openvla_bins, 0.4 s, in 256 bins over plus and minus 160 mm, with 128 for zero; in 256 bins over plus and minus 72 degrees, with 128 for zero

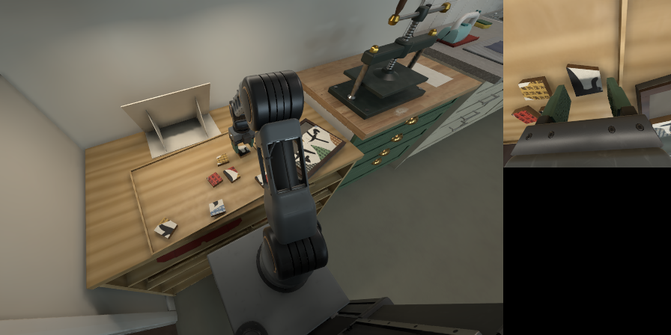R -38 -95 830, 0 59 81, 87 -40 29, 61. Base. Head -27 54. Camera 666, 0 -59 -81

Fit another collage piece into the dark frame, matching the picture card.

127 139 143 128 126 126 165 128 128 128 128 128
